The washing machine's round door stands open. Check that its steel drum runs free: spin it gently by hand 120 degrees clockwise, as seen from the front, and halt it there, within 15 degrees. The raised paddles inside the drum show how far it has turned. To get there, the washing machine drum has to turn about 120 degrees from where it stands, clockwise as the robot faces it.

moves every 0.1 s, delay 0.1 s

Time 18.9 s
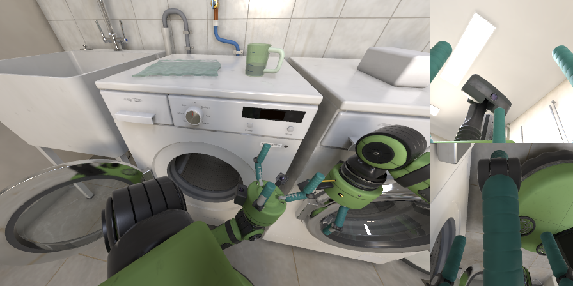C539 R573598293500600500555500417102e595554228 L530548289513401501473498596102e460632272

hold
L494505500499499501500
L485513499497497503500
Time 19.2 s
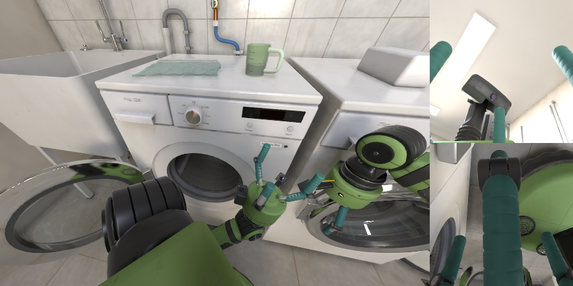C539 R573598293500600500555500417102e595554228 L530548289513401501473498596102e460632272

L472526501494494505500
L461538504490492509500
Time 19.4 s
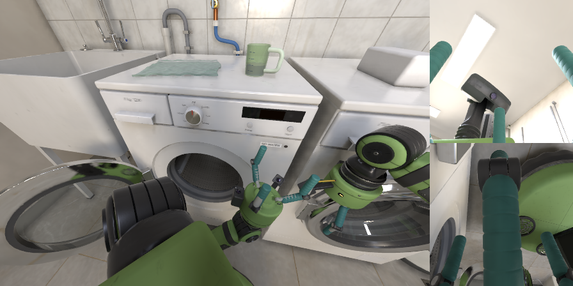C539 R573598293500600500555500417102e595554228 L528550289515401503472499596102e458631271

L455548509487490511500
L454553515485488513500
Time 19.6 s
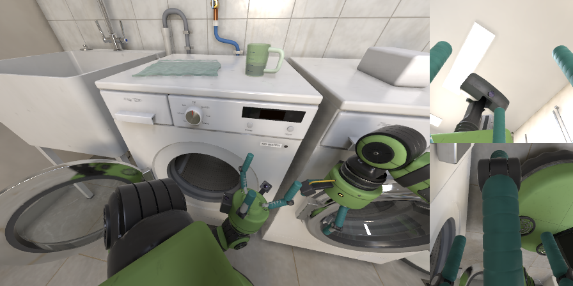C539 R573598293500600500555500417102e595554228 L522556290519402509467502594102e449628266

L458555523485487514500
L463555529485486515500
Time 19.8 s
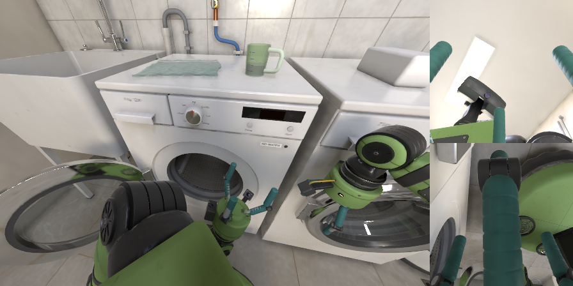C539 R573598293500600500555500417102e595554228 L515565292526405518461507592102e437622260

L469555535485486515500
L474555539485485515500
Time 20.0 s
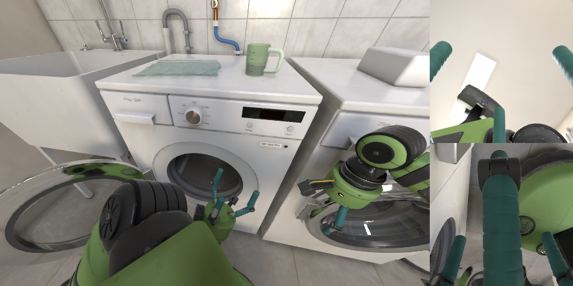C539 R573598293500600500555500417102e595554228 L509573297532410528454510588102e428615255

L478554543485485515500
L481554546485484515500
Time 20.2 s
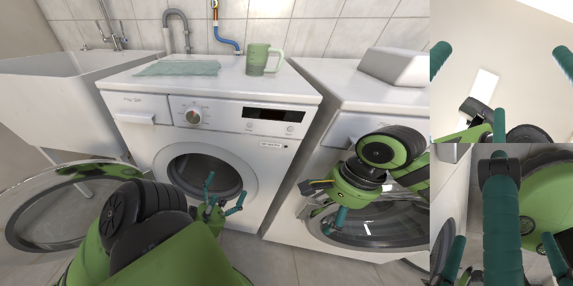C539 R573598293500600500555500417102e595554228 L505582303537415537446513583102e425611252

L484553548486484516500
L487553549486483516500
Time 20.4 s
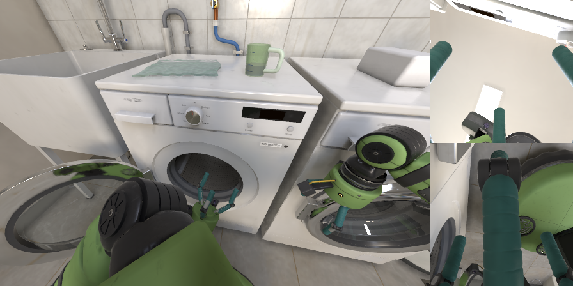C539 R573598293500600500555500417102e595554228 L502590310541421547438514578102e424609250

L490551550487483517500
L492549550487484517500
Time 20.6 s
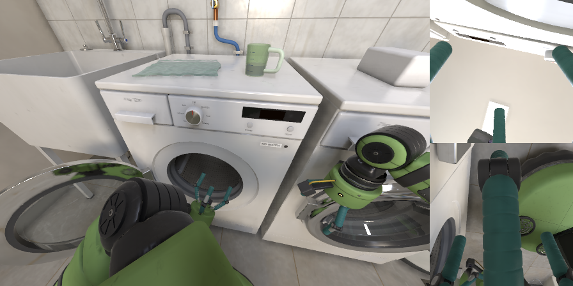C539 R573598293500600500555500417102e595554228 L500598318543429555431513571102e424609249

L494547550487484517500
L495546550487485517500
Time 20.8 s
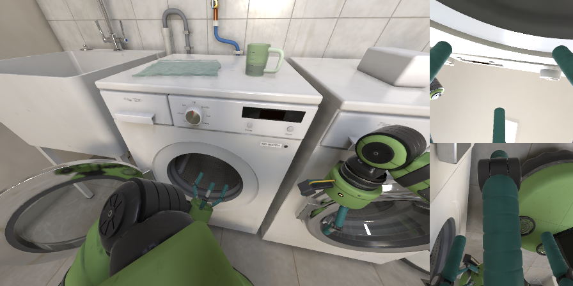C539 R573598293500600500555500417102e595554228 L499606326544437563424510564102e426610249

L497544550487485518500
L499542550486486519500
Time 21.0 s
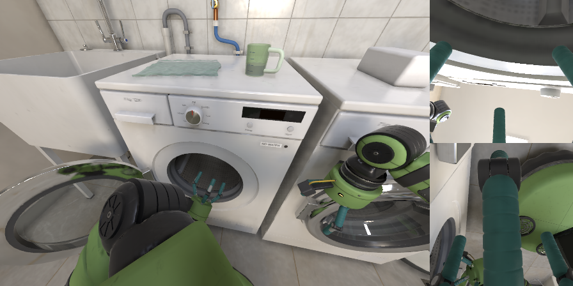C539 R573598293500600500555500417102e595554228 L499613334544445571418507557102e428612249

L502539549486487519500
L504536548486488519500
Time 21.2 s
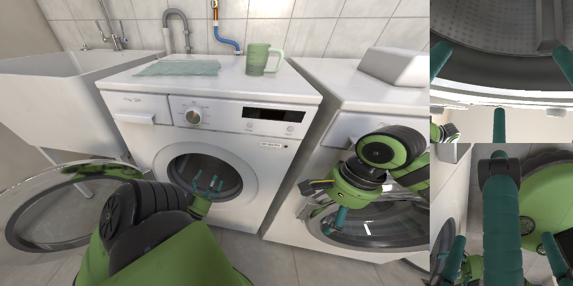C539 R573598293500600500555500417102e595554228 L498620342544455578413502550102e431615250

L507534547485489520500
L509531546485491520500
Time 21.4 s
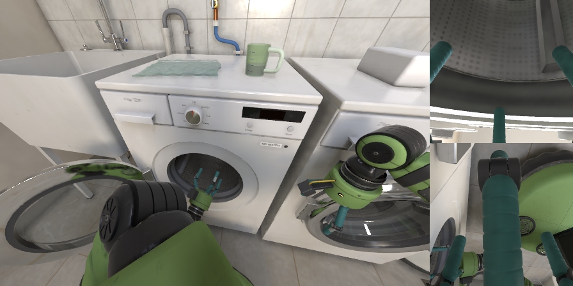C539 R573598293500600500555500417102e595554228 L499625349543465583410496544102e435617250

L510526541486493519500
L510521534487495516500
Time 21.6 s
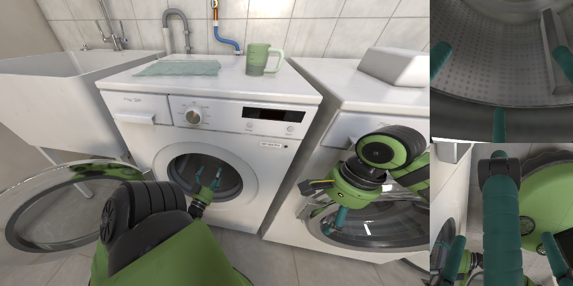C539 R573598293500600500555500417102e595554228 L501630356541476588409489540102e439620251

L508514524490496512500
hold
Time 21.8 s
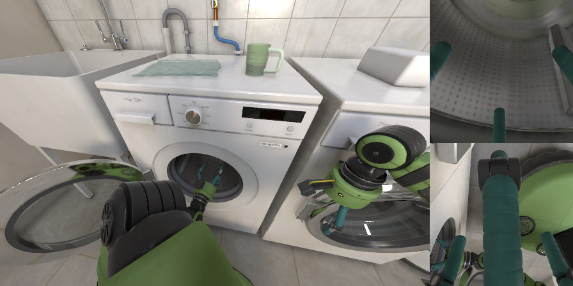C539 R573598293500600500555500417102e595554228 L502634362541485590409484538102e444623252

hold
L501501501
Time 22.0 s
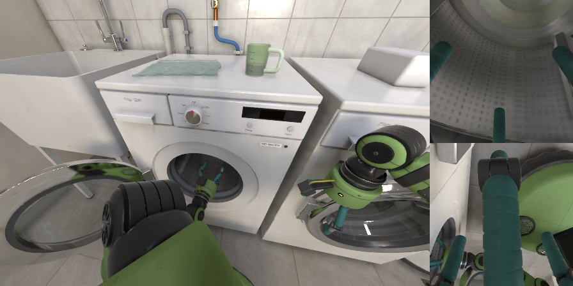C539 R573598293500600500555500417102e595554228 L503635364540490591409481538102e448625252

hold
hold
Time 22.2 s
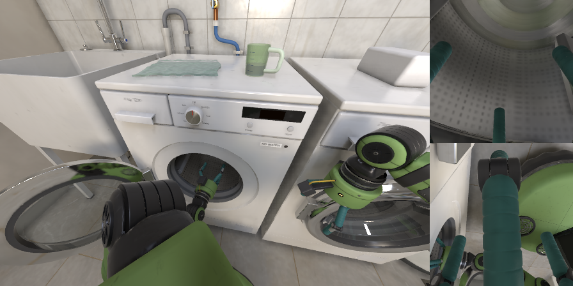C539 R573598293500600500555500417102e595554228 L503635364540491591409481538102e449625251

L503503507498500503500
L507506514495500506500
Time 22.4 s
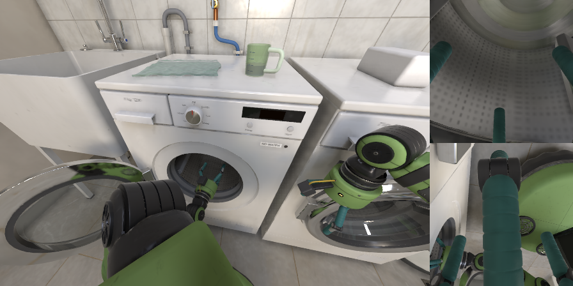C539 R573598293500600500555500417102e595554228 L503635364540491591409481538102e449625251

L512510523491500511500
L518513528488501514500
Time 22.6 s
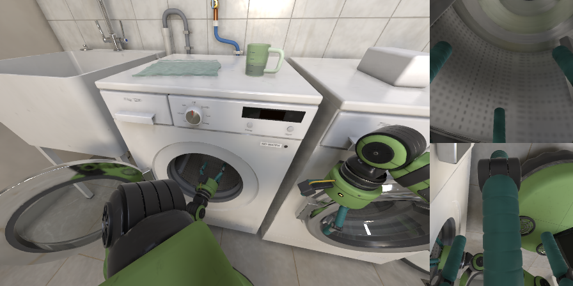C539 R573598293500600500555500417102e595554228 L504636366540494591410479538102e450626252

L522514530486503516500
L526514530485506516500
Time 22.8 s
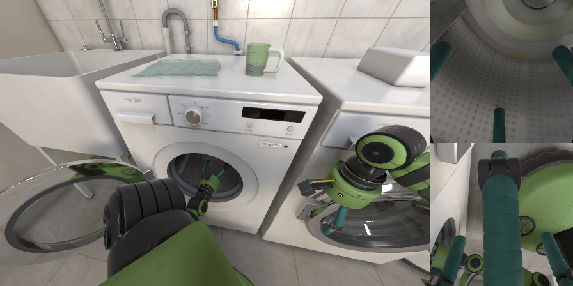C539 R573598293500600500555500417102e595554228 L507638371541503591412475540102e455628254

L528513528486509516500
L531513526486512515500
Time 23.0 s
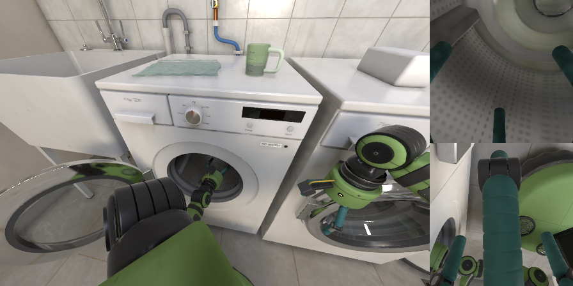C539 R573598293500600500555500417102e595554228 L511640376543514589416470545102e461630258

L532513522487514513500e505505546
L534514519488517511500e496502550
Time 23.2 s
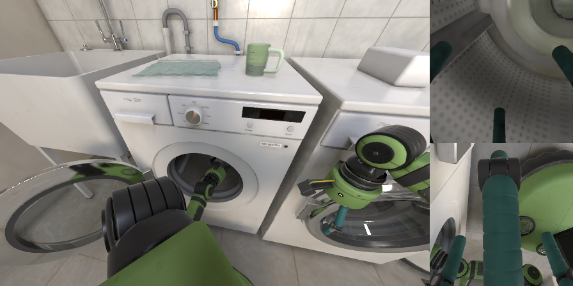C539 R573598293500600500555500417102e595554228 L516642380547524585422467553102e464632264

L534514515491519508500
L534516513492521506500
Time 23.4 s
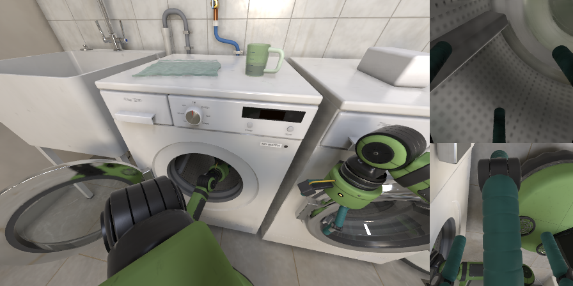C539 R573598293500600500555500417102e595554228 L522644383553532579429466562102e465632272

L532519510494522503500
L530520508495522502500
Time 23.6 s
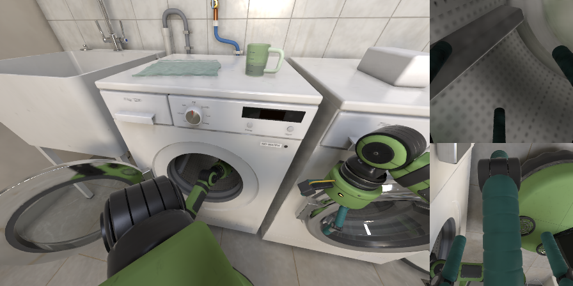C539 R573598293500600500555500417102e595554228 L527647385560537571437467570102e462632280

L526521506497521500500
L522520504499518499490
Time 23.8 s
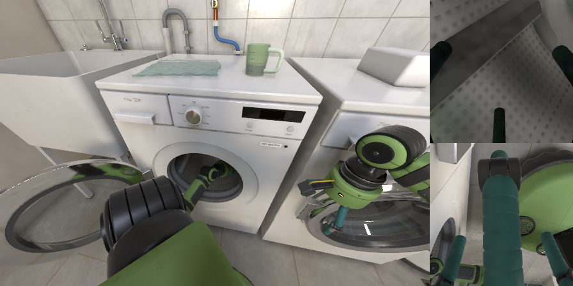C539 R573598293500600500555500417102e595554228 L532650386568539562447468578102e457629289

L518518503500515499500
L515516502500511499460
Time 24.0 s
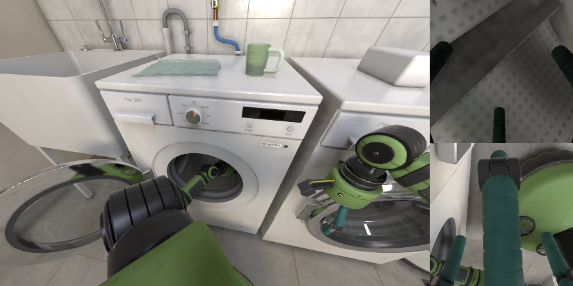C539 R573598293500600500555500417102e595554228 L536653387574539555455469584096e453626297

L512513502500507499465
L509510502500504499500
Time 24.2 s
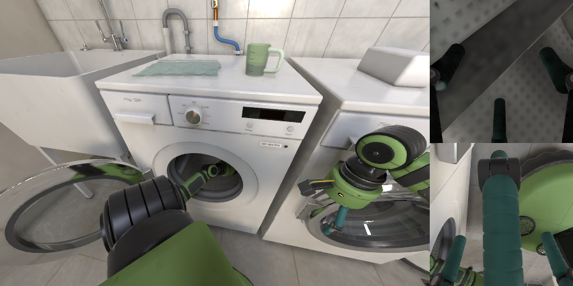C539 R573598293500600500555500417102e595554228 L538656387577539550460469586071e451623303

hold
L504503501
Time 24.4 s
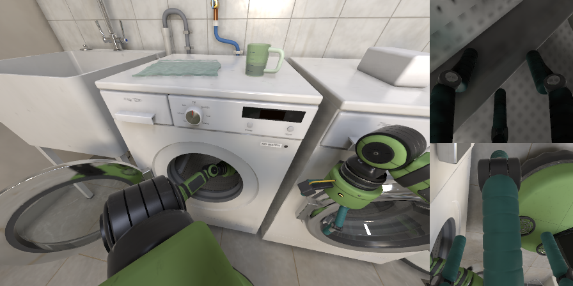C539 R573598293500600500555500417102e595554228 L540657387578539548462469587057e452622305

hold
hold
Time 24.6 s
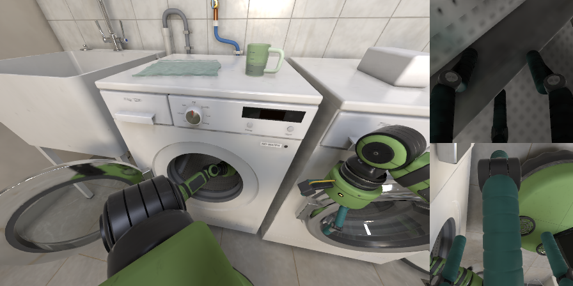C539 R573598293500600500555500417102e595554228 L540658387579538548462469587057e452622306

hold
hold
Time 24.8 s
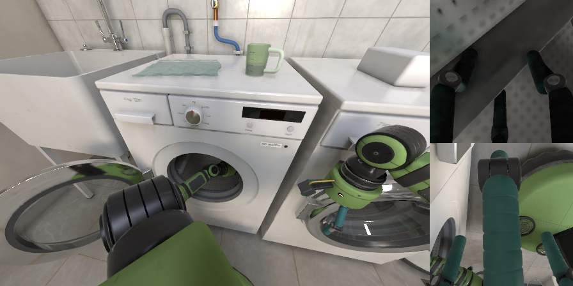C539 R573598293500600500555500417102e595554228 L540658387579538548462469587057e452622306

L498503500500500502500
L496508501501500505500
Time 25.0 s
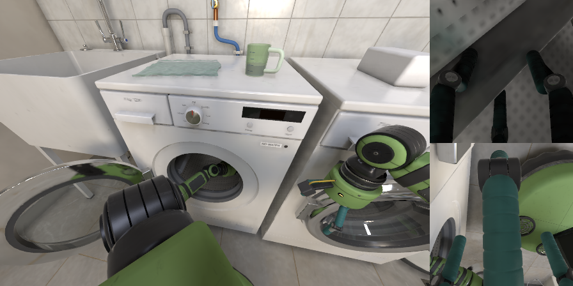C539 R573598293500600500555500417102e595554228 L540658387579538548462469587057e452622306

L491514502502500510500
L486521502503500514500
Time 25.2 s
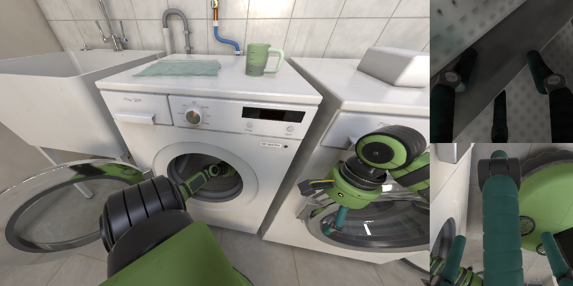C539 R573598293500600500555500417102e595554228 L540658388578540548463468587057e452622306

L481527503503500519500
L477530504504500522500
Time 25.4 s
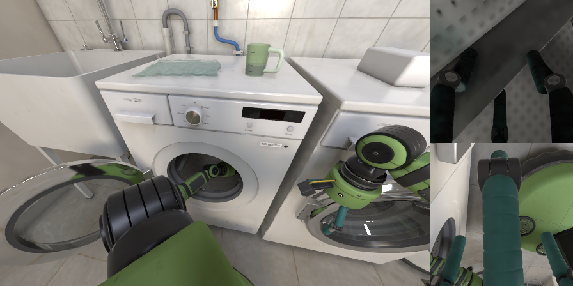C539 R573598293500600500555500417102e595554228 L538661388575545549465463586057e452622306

L473530505504500524500
L471529505504500524500
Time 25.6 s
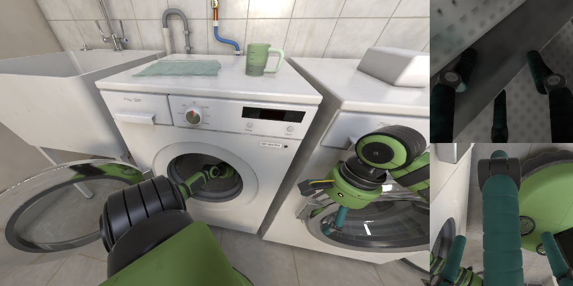C539 R573598293500600500555500417102e595554228 L534666389569553550470458586057e452622306

L469527506504500524500
L468524506505500524500
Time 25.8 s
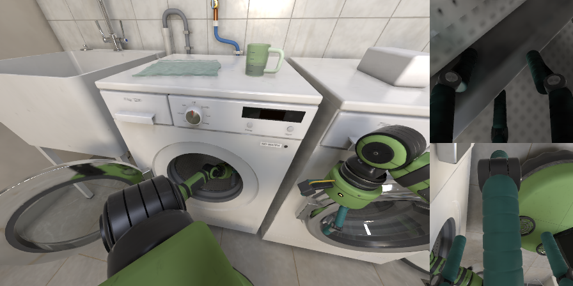C539 R573598293500600500555500417102e595554228 L529671389561560551476452585057e452622306

L466522507505500524500
L465519507505500524500
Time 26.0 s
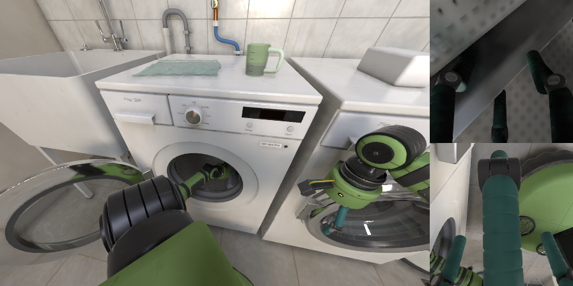C539 R573598293500600500555500417102e595554228 L524675390553566553483447583057e452622306

L463517507505500524500
L462514507505500524500e500501498
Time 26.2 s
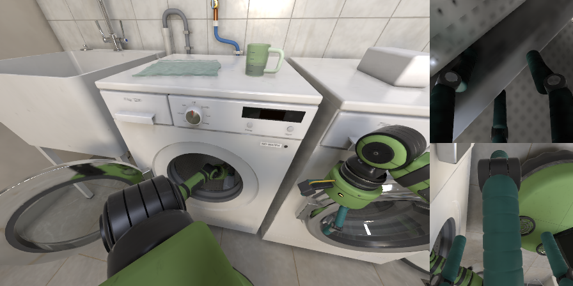C539 R573598293500600500555500417102e595554228 L519678392544571555490443582057e452622306

L461511508505500524500
L460509508505499524500
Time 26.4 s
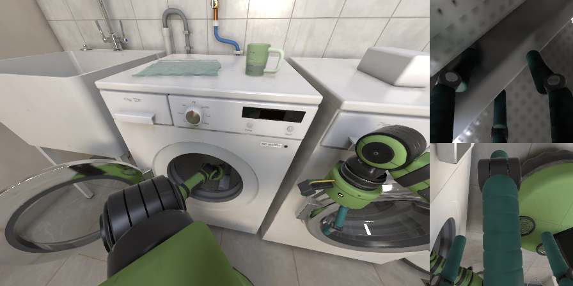C539 R573598293500600500555500417102e595554228 L513680393535575557498440580057e452622306

L460506508505499524500
L460504508505500524500
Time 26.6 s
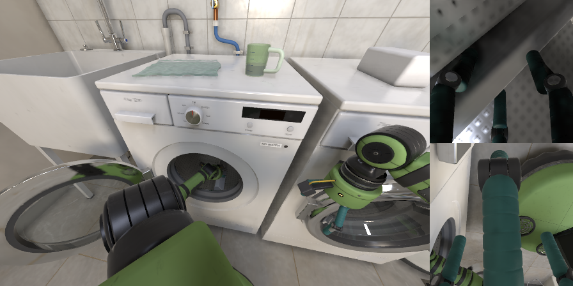C539 R573598293500600500555500417102e595554228 L507681394525577559506438578057e452622306

L460501508504500524500
L460498508504500524500
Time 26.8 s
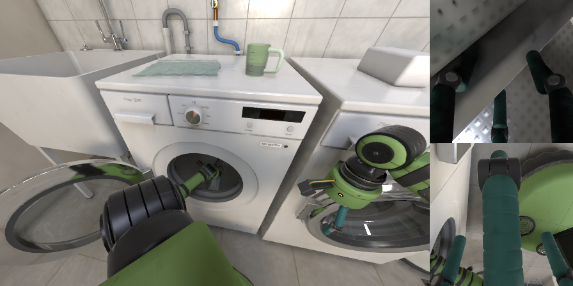C539 R573598293500600500555500417102e595554228 L500682395514578561514437576057e451622306

L460495508504500525500
L460492507505500524500
